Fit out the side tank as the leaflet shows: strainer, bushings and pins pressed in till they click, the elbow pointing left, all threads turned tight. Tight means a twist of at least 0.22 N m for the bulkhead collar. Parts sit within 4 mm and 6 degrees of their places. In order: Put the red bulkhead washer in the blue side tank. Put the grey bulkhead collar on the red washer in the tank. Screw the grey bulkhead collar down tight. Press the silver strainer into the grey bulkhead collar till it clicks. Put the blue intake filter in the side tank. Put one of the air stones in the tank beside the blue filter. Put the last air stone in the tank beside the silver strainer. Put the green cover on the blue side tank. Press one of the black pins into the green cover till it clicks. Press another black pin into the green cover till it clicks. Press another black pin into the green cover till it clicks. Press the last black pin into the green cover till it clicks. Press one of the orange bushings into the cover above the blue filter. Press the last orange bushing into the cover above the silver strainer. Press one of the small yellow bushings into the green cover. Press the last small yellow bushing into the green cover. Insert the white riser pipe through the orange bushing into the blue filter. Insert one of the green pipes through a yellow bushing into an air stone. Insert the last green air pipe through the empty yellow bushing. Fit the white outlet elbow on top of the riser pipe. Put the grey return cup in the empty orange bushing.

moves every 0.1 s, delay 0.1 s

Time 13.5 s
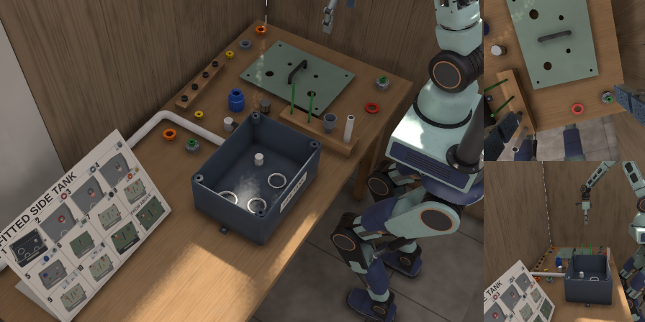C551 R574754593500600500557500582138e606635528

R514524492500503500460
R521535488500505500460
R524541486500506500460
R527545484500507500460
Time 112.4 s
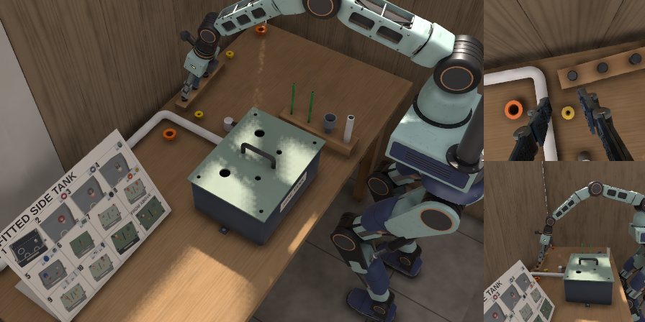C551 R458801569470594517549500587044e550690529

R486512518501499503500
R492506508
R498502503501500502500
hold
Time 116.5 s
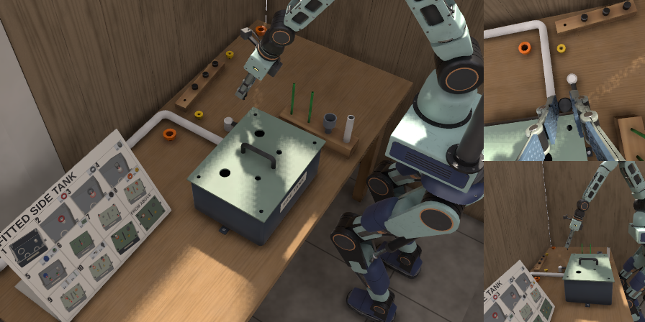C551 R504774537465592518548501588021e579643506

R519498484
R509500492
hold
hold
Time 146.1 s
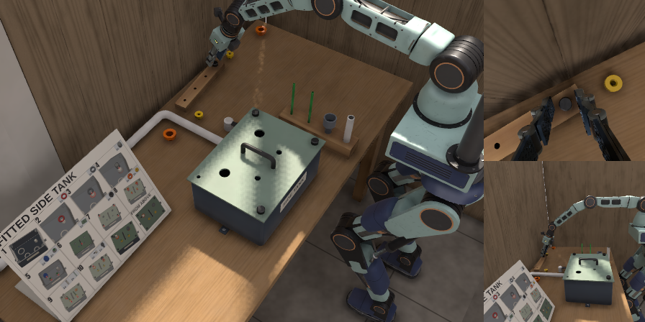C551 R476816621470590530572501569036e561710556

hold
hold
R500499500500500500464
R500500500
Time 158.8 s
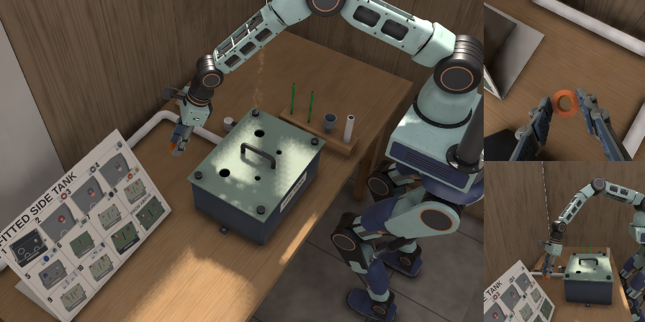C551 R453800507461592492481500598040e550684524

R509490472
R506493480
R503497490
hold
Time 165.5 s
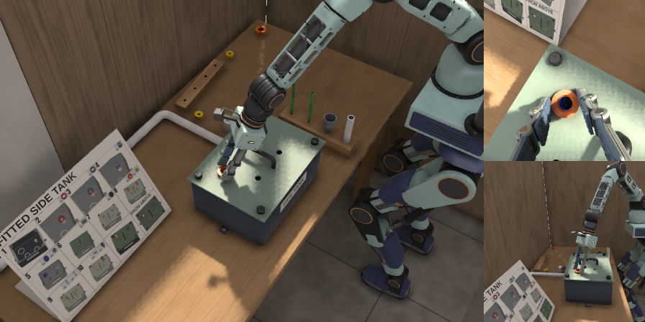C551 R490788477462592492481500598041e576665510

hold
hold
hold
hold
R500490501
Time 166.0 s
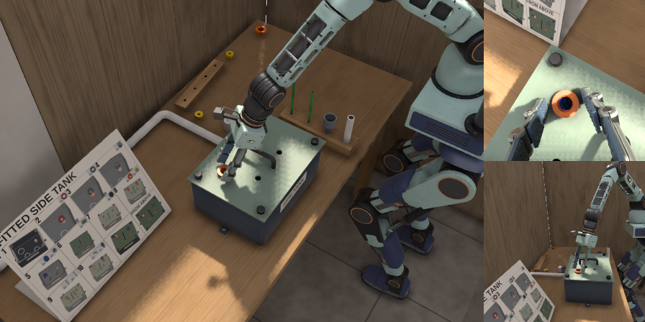C551 R490787477462592492481500598055e576664510

R501479504500500500509
R502473515500502501500
R504476529500504500500
R506482542500505500500
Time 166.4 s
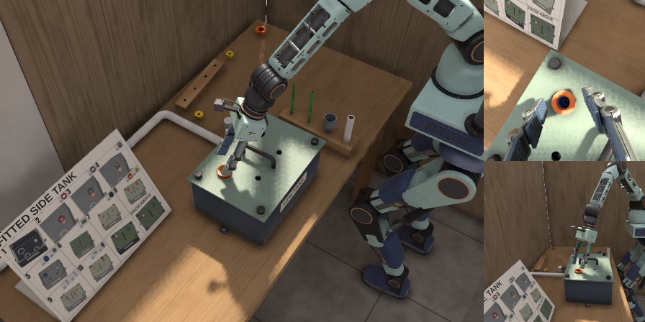C551 R490779479461592493482500598063e579660513

R507487551500506500500
R508493554500507500500
R508496554500507500500
R508499554500508500500
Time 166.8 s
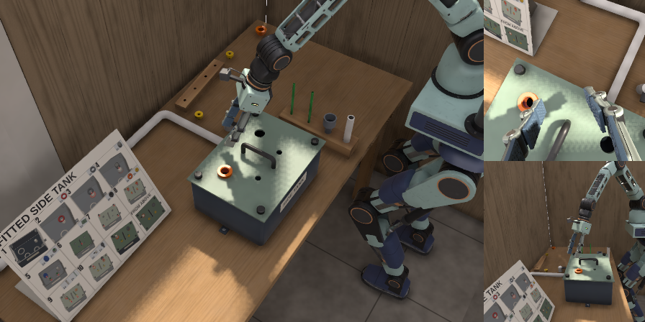C551 R493773500461592496490500600064e585652523

R508500555500508500500
R508501555500507500500e507496526
R508503556501507500500e506498526
R508504555501507500500
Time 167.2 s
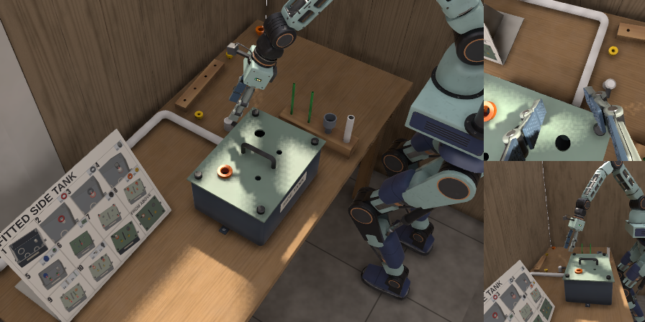C551 R497773523460592500502501600064e589649533

R507505553500507500500
R508506555500508500500
R508507554500508500500
R508507553500507501500
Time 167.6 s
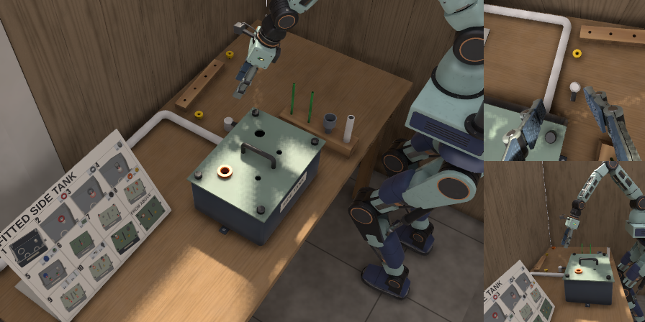C551 R500775550460591505514501599064e591650547

R508508554501507501500
R509508555501507500500
R508508554500507500500
R508510554500507501500
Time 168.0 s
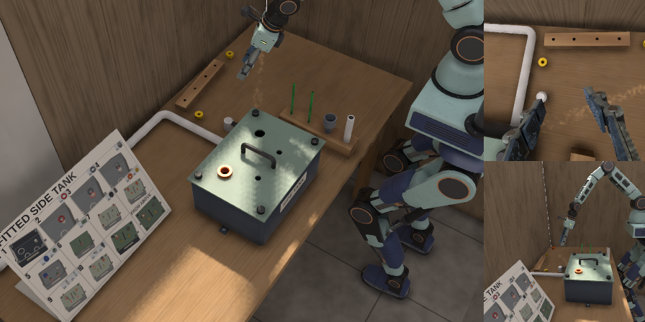C551 R503778571460591509523500597064e593652555

R508511553501507501500
R508511554501507500500
R508511554500508500500
R508512553500508501500
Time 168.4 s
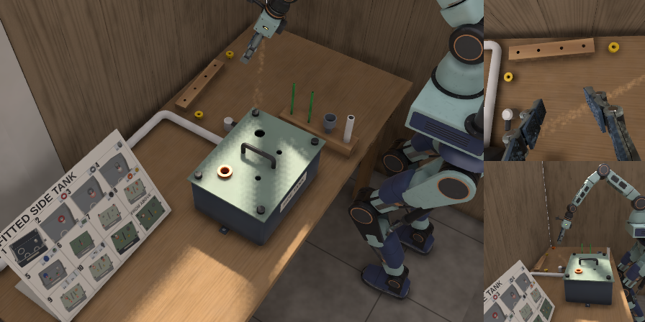C551 R507783594461591513533500594064e594658566

R508513553501507501500
R508514554501507500500
R508514553501507500500
R508515553501507501500
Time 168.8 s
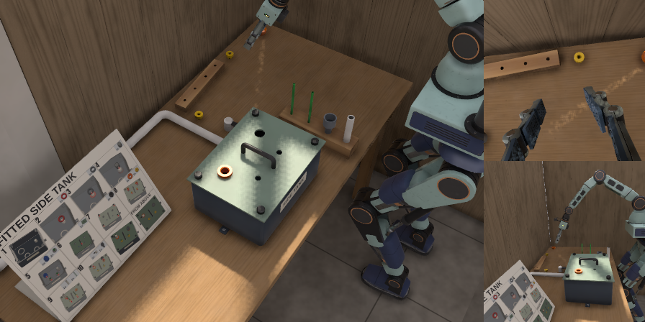C551 R510788617462591518543501590064e596666578

R508516552501507501500
R508517552500507501500
R507517551500507501500
R508519551501507501500
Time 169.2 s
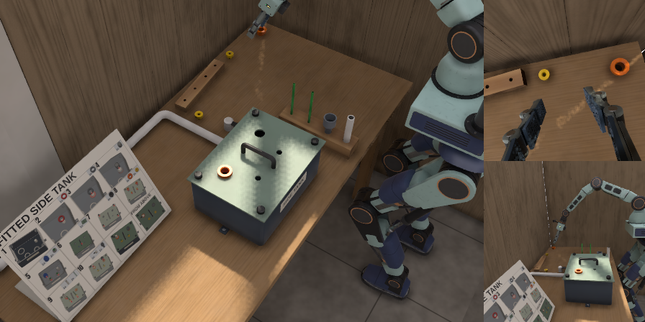C551 R514796643464591522553501585064e598681591

R507520550501507500500
R507520549501507500500
R506520545501506501500
R505517534502504501500
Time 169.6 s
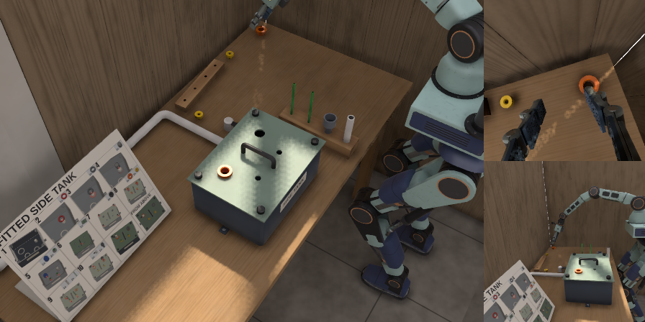C551 R517805665466591525562501579064e598700598

R504512523502503500500
R501506512501502500500
hold
hold
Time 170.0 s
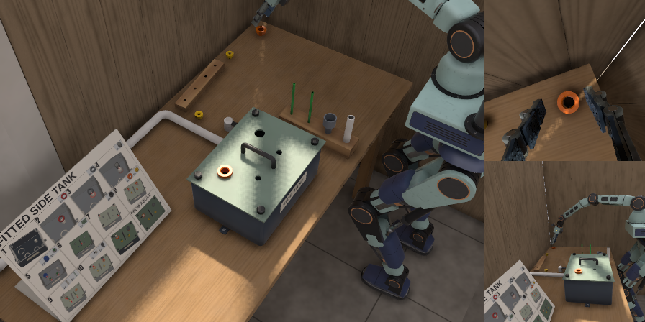C551 R518810673467590527564501576064e598707599

hold
hold
R500508500500500500492
R500515501
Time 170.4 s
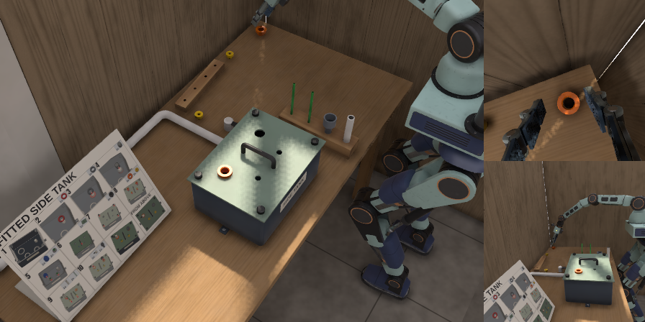C551 R518810673467590528565501576064e598707599

R500521501
R500519502
R500517501
R500513500
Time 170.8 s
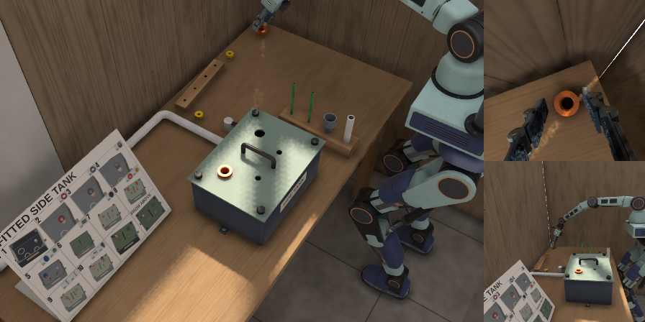C551 R518817674467590527565501576056e597714599

R500507500
hold
hold
R500500500500500500460
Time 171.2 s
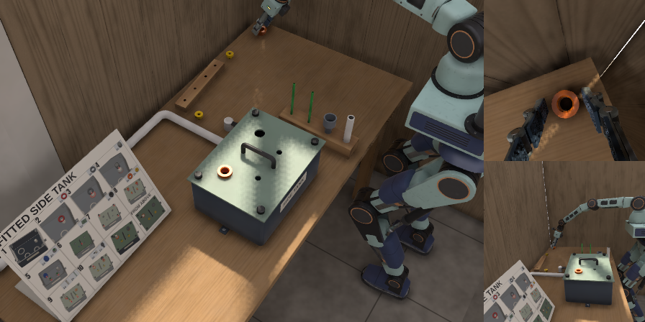C551 R518821674467590527565501576056e597717599

R500500500500500500460
R500500500500500500460
R500500500500500500460
R500500500500500500490
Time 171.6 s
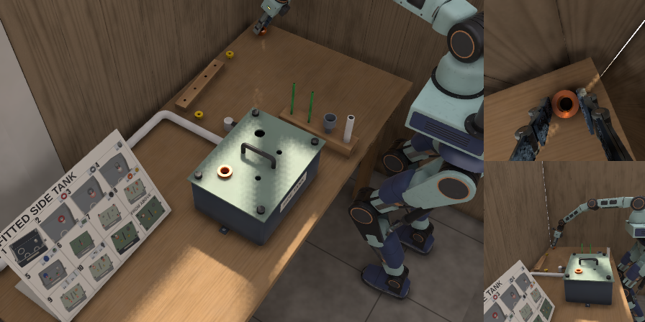C551 R518821674467590528565501576041e597717599

R501500500500500500490
R501500500500500500490
R500500500
hold
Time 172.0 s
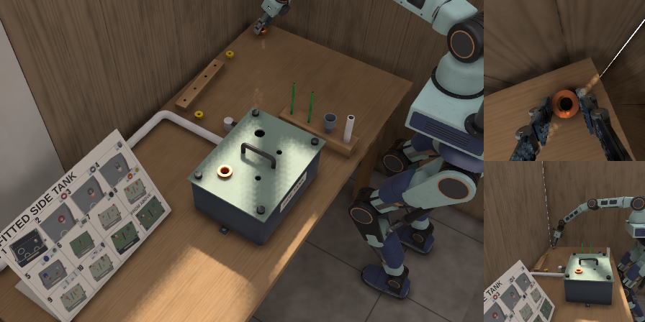C551 R519821674467590528565501576040e597717599

hold
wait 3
R500492498
R500485494
R499480483
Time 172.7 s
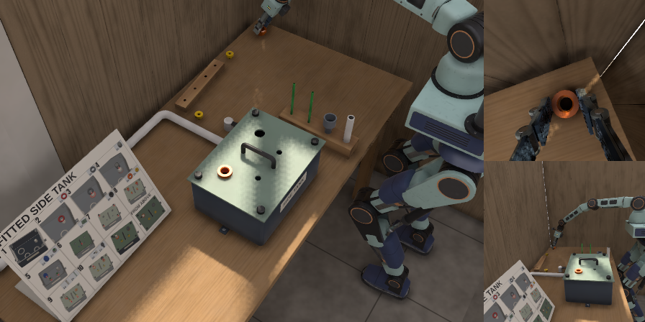C551 R518819673466590528565501576040e597713599

R499480469500499500500
R498479458500498500500e500450490
R499478452499498500500
R499480449499498499500
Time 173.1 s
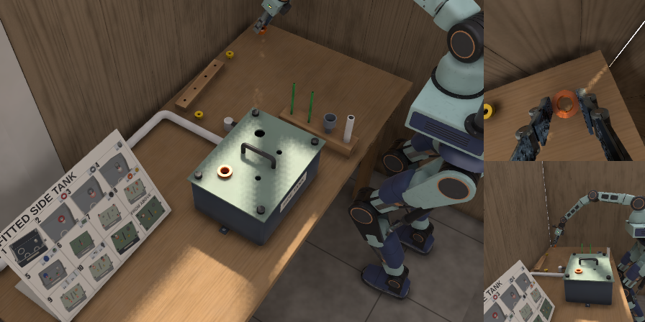C551 R518811662465590528564500577040e597697596

R498480448499498499500
R498481448499498499500
R498482448499498499500
R498483447499498499500
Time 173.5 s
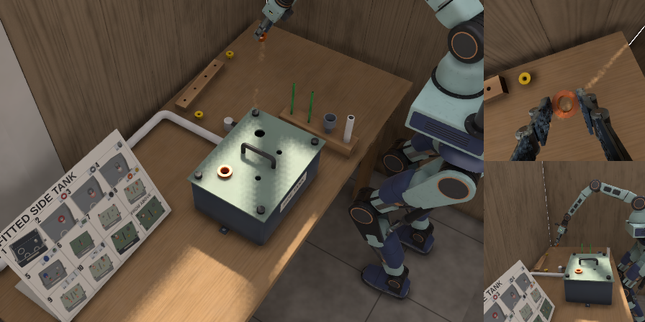C551 R517802639465590527561501579040e594678585

R498483448499498499500
R498483448499498499500
R498483447500498499500
R498484447500498500500
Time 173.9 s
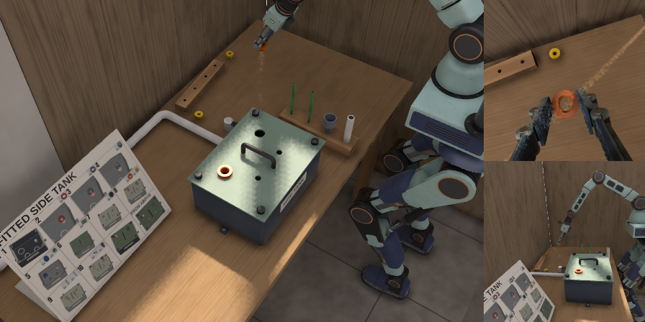C551 R517794617464590525559501581040e590664570

R498485448500498500500
R498485448500498499500
R498485447500498499500
R499486447499498499500
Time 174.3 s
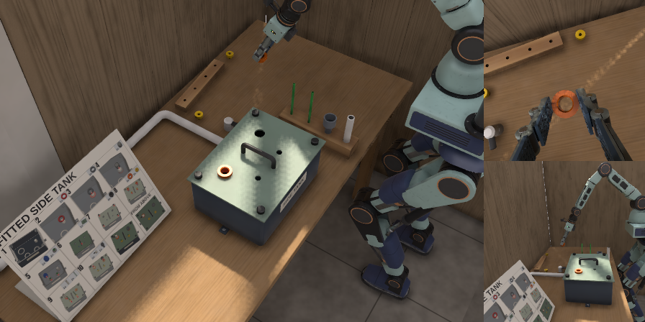C551 R516787594464590524557501582040e589654552

R499486447499498499500
R498487447500498500500
R498487447500498500500
R498488446
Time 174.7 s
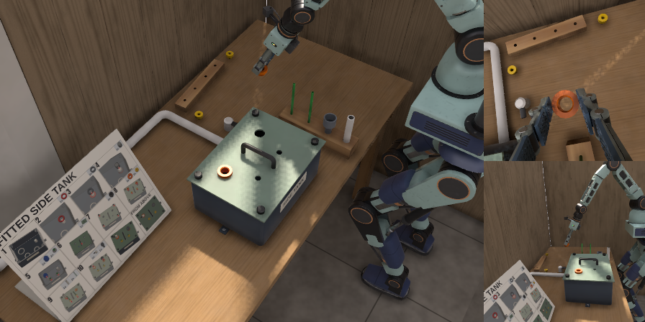C551 R516781568463590523554501584040e591647529

R498489447500498499500
R498490447
R498489446500498500500
R498490446500498500500
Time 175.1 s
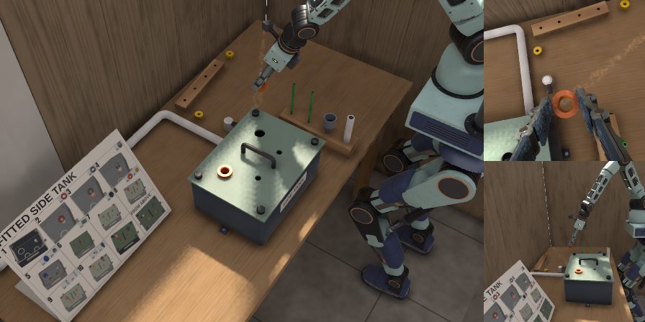C551 R515776548463590522552500585040e594645517

R499493447500498500500
R499495448500498500500
R498496450500498500500
R499497461
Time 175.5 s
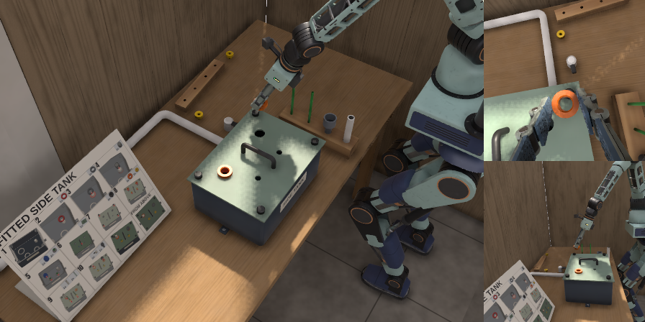C551 R515773525462590521549500587040e599644502

R499499475500499500500
R499500487
hold
hold
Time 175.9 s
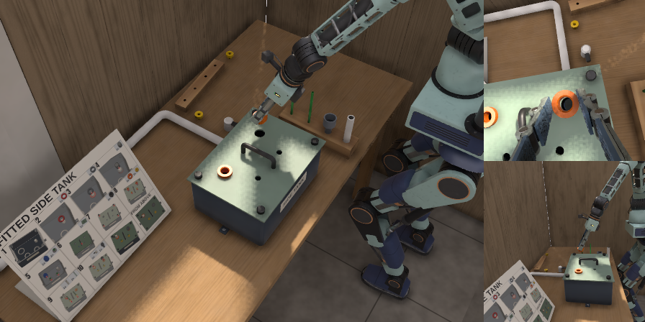C551 R514772512462590521548500588040e601645495

hold
R500511500
R500521500
R500526500
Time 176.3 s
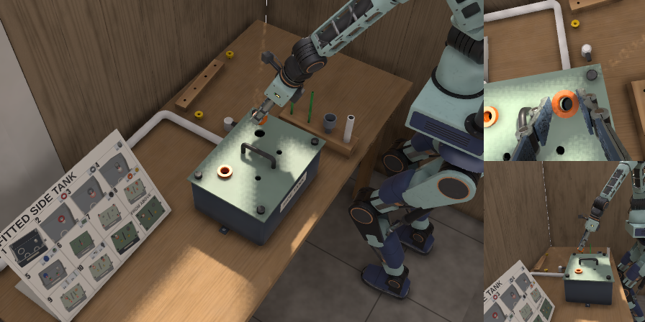C551 R514774513462590521548500588040e600646495

R501523500
R501519500
R500515500
R500512500
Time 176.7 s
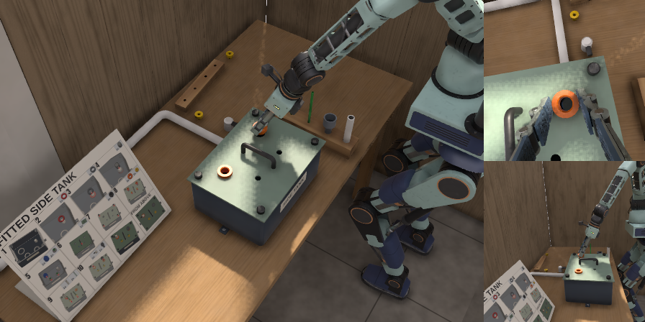C551 R514785513462590521548500588040e594652491

R500512500
R500512500
R501513500
R501514500
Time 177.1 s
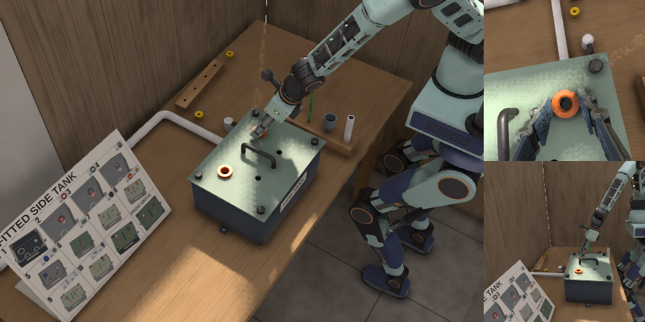C551 R514788513461590521548501587040e592655490

hold
hold
R500504500
R500498500
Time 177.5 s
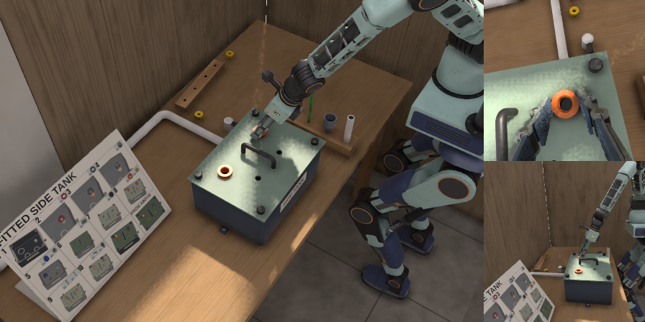C551 R514788513461590521549501587040e592655489

R501497500
hold
R500497500
hold
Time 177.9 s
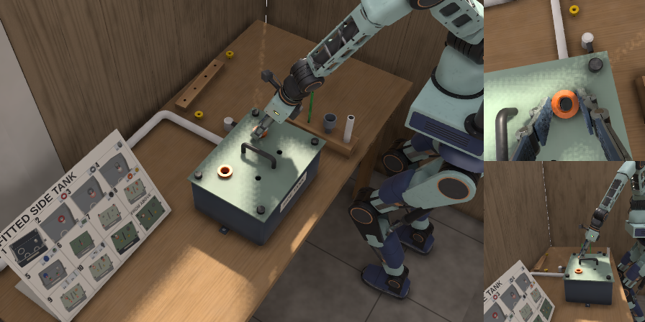C551 R514788513462590521548500588040e593654491

R500497500500499500515
hold
hold
hold
hold
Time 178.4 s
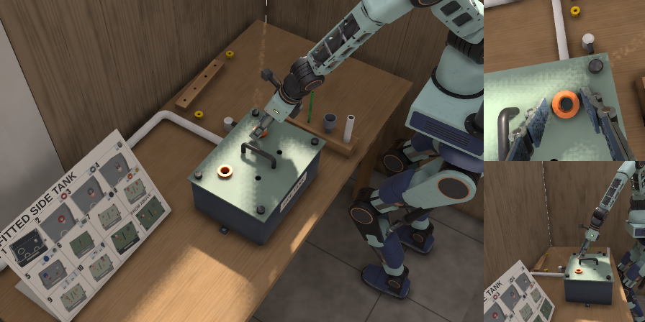C551 R514787513462590520548500588055e593653491

hold
hold
R500491500
R498482502500499500495
R490479509500496500500
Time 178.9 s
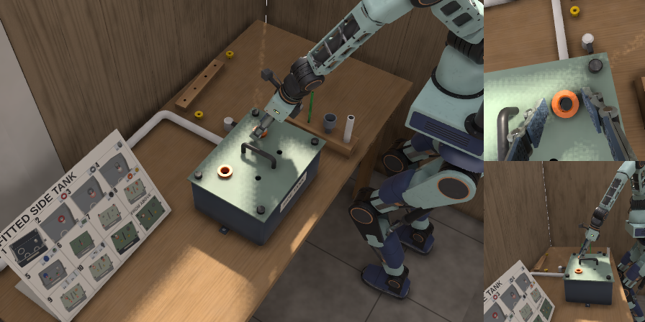C551 R514786513462590520548500588055e594653491

R482484518500491499500
R473492527499486498500
R467498534499483498500
R463503537499481498500
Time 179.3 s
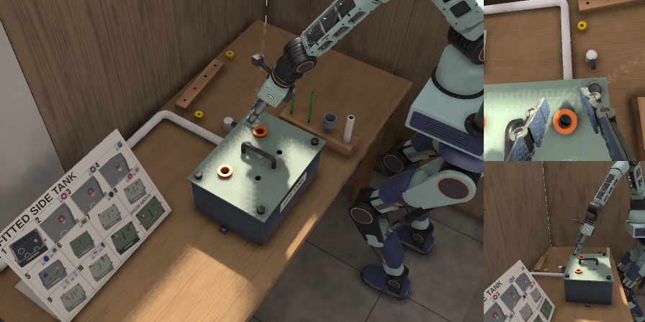C551 R505779521461591514533500594050e589650512

R464508536499480498500
R464513536499481498500
R464517536499481498500
R465521536499481499500
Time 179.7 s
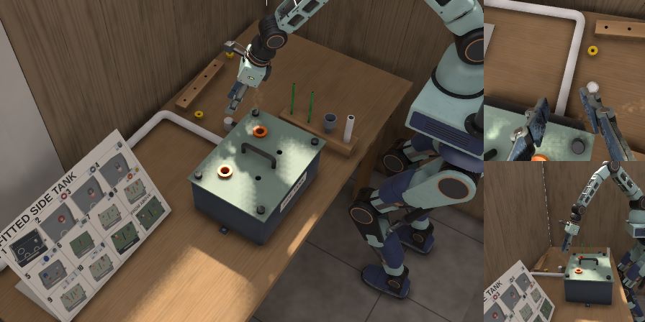C551 R491782535462592504509500600050e581656534

R466525535499482499500
R468529532499483499500e484556547
R469533531500484499500e485561538
R472535529500486500500
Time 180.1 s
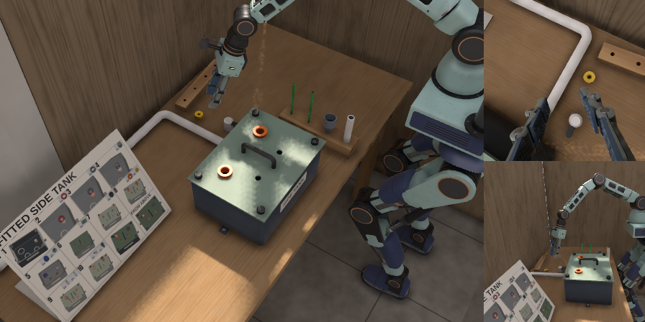C551 R476792550465593493481501598050e574677557

R476536524500487500500
R483531517501491500500
R489523510501494501500
R494511503
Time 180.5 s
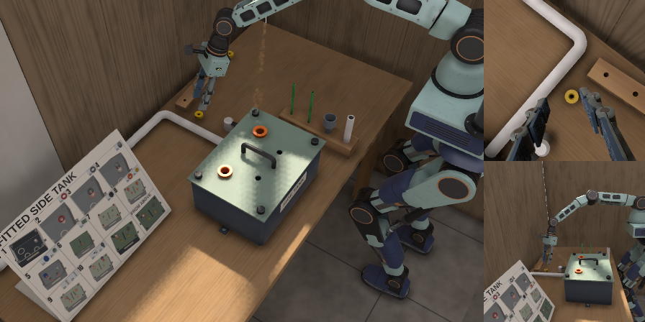C551 R466806561469594486464501593050e568703564

hold
hold
R500500499500500500500
hold
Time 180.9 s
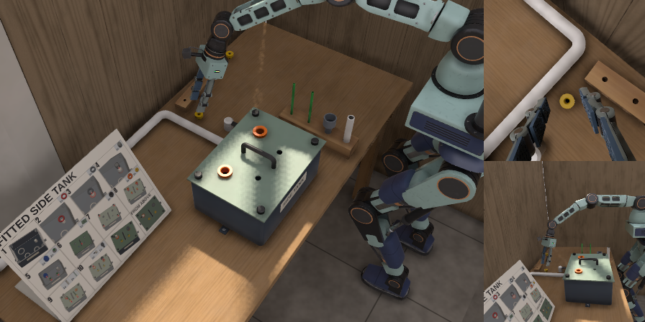C551 R465809562468594486461501592050e567708564

hold
hold
hold
R500508500500500500492
R499516500
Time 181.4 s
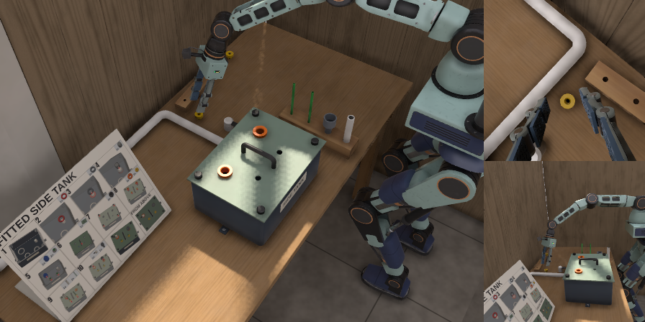C551 R465809562468594486461501592050e567708564

R499521500
R500520500
R500517500
R500513500
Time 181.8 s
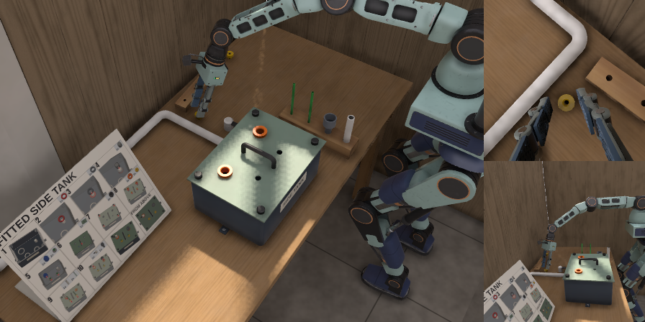C551 R465818562468594486461501592042e566716562

R500507500
hold
hold
R500500499500500500460
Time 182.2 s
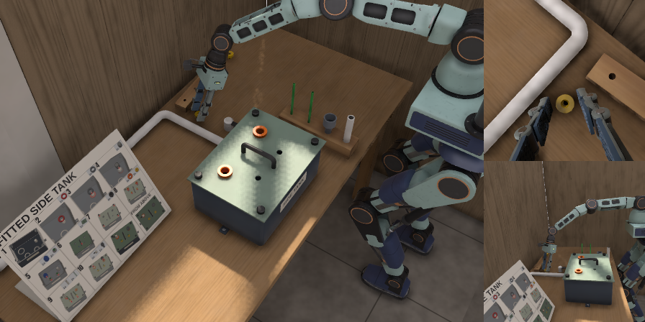C551 R465821562468594486461501592042e566717562

R500500500500500500460
R500500500500500500460
hold
hold
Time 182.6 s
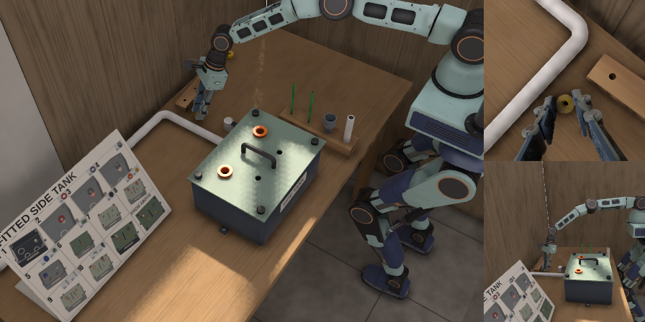C551 R465821562468594486461501592027e566717562

hold
hold
hold
R501492499
R502482496
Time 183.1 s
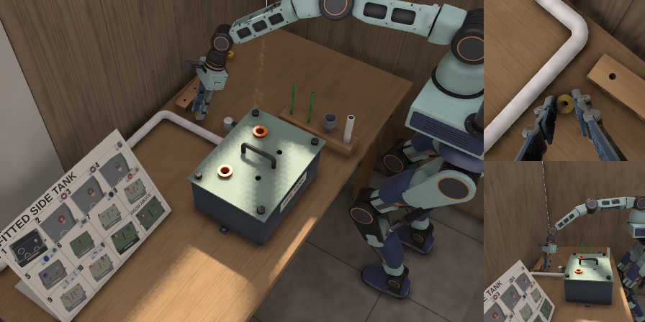C551 R465821562468594486461501592026e566717562

R506473488500498500500
R510468479500497499500
R515464473500496499500
R517462468500496499500
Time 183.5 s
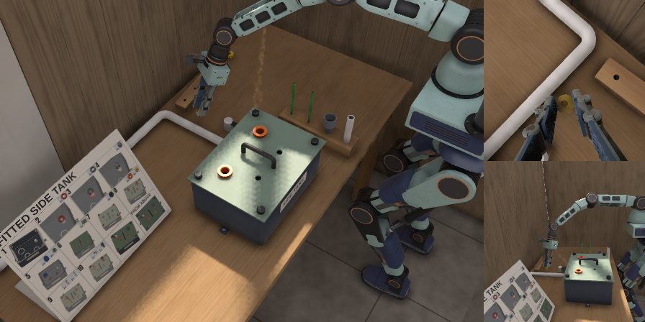C551 R468808556468594485459500591026e568699563

R519461465499496500500
R519463464499495499500
R519464463500495499500
R520465461500495499500
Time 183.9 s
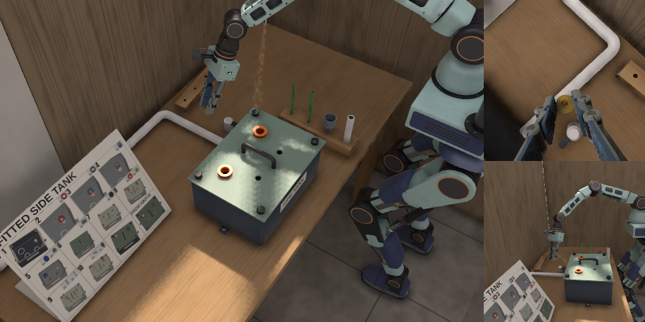C551 R475794543469594484454500589026e572683561

R521466460499494499500
R520468460499494499500
R520471459500494499500
R521472456500494499500
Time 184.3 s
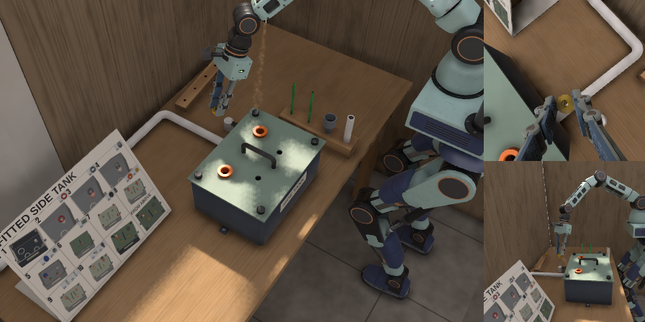C551 R484779526471594481447500585026e578668555

R523474456499494499500
R523477455499494500500
R524481454500494500500
R524485453500494499500e510486484
